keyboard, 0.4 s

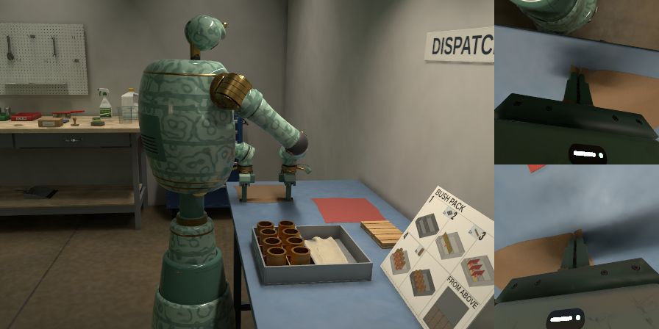R 192 621 1867, 1 100 0, 2 0 -100, 2. L -4 621 1848, 0 100 -1, -2 1 100, 3. Base. Camera 634, 0 24 97, 100 -1 0

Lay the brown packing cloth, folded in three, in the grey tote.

R> r1 x2 L> r1 w2
